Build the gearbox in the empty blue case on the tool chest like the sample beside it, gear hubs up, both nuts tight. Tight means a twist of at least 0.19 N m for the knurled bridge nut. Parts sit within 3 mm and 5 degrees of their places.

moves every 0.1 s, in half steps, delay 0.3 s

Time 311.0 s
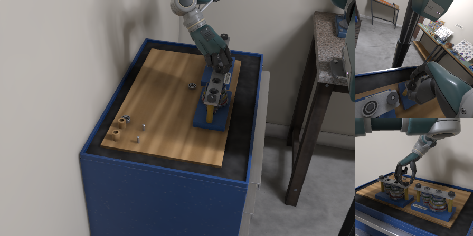C539 R538677534524597507558491419031t514524624i524569626m507570625r490541563l478540557e579608580

Rt501505499i499497499m500497499
Rt502517494i498494497m499493495r500500498l500500499
Rt503531486i497489494m499486491r500500497l501500497
Rt503529488m499486493
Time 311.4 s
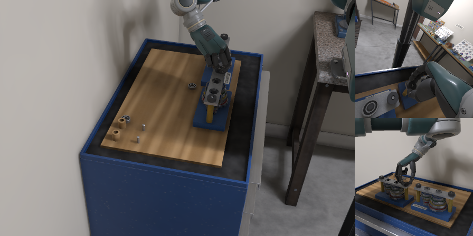C539 R539677534524597507558491419020t515528625i524562626m507565626r490540566l479539559e579608580

R502500496t503528489i498487496m499484494r500500497l501501497
R502500496500504502500t502527489r500500497l501501497
R502500496500530502500i498488496
R502502498500560502500t503532486i498487495m499483492r500500497l500500498
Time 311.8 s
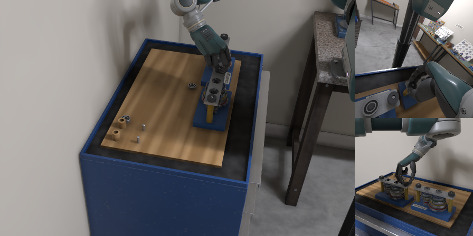C539 R538677535524597507558491419017t515531624i523561624m507565625r490540564l479539558e580608580

R502502498500578502500t504536483i498485494m499481491l500500498e568502537
R500502496500582502500t506539481i498485494m499478489r500501497l500500498
R500504496500582500500i498488495r500501497l500501498
R498504496498576502500t510538481i498491497m500476488
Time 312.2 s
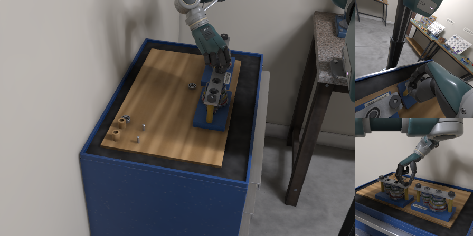C539 R539677535524597502541491409016t514531624i523559624m506565625r490540561l479540554e585609583

R498504496500548502500t511538480i497493497r500501498
R496504494500520502500i498495498m498474487l500501499
Rt514537481m493473485r500501499
R492504493
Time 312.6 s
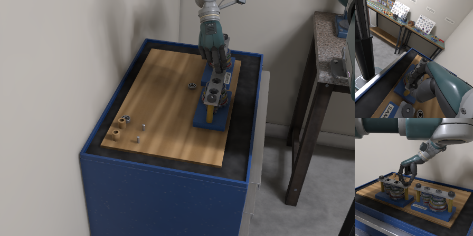C539 R540677535522597488487491401012t508533623i524553622m507567626r490541557l478541552e601609590

Rt509528488i499497498m499479490r500501500
R492500497t493505498i500501500m498493498
R492500503t490488503i500499499m498506502r500499500
Rt490487503m500507502r500499500
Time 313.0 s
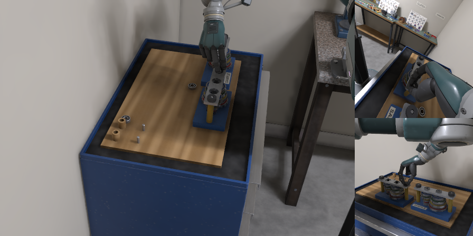C539 R540677535521597486479490403004t521539622i523551622m509565625r490542556l478542551e604609590

R492500505m499505502
R492494505t491489503i500499500m499503501e500492502
R494488504502496502500t489486503i500503500m499505500e500490500
R494484500505468510500t487481502i501513502m500509499r500498502l501498502e480490495
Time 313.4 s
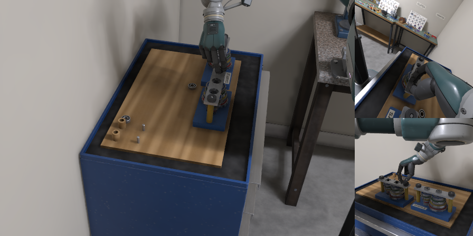C539 R540676533521597486479490403003t523542620i524555622m507566626r490542556l478542551e604609590

R500482494509438521500t494485501i500516503m500506499r500499506l501498505e465490490
R503480492508422527500t500493501i500514503m500501499r500499505l500499504e461488487
R506486494506418524500t504500501l500499503e459490485
R506492496503422520500r500500502l500500503
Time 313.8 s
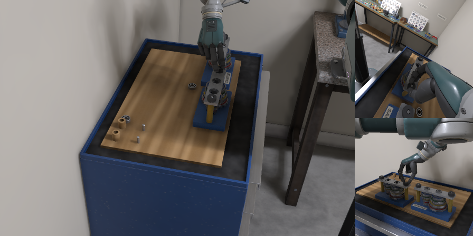C539 R539675535520597487482491402018t515530623i523555622m506570626r490541556l478542551e602608590

R504496498499432516500i500502500r500500502
R504500498499460510500t501501500l500501503
R502500498500484504500r500500502l500500502
Rr500500502
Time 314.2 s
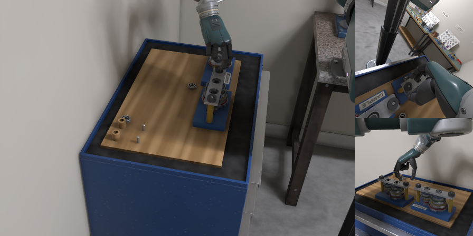C539 R538672534503600500543498410037t514520624i524571625m506573625r490540562l478539556e594605587

hold
Rr500500502
Rt500496501i499505501m500496498
Rt500486502i497516502m499483487
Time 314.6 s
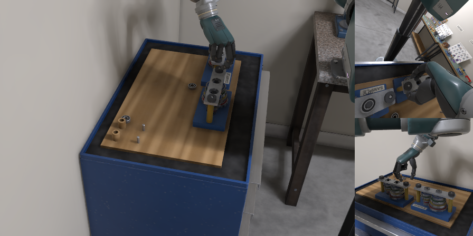C539 R538672535499600499559500419036t514521624i524573625m506573625r490540565l478539559e592606586

Rt501475500i496526500m499472467
Rt501472498i495527498m500476458
Rt501479497i494518497m501488464l501500501
hold
Rt500496499m500500492
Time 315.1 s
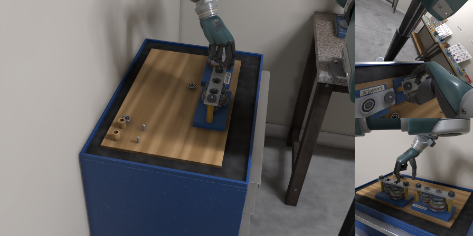C539 R538672535499600499559500419048t514509626i521588627m505555611r490540566l478539559e592606586

hold
Rt500502501i500498501
Rt500508501i500492501
Rt500511501i500488501
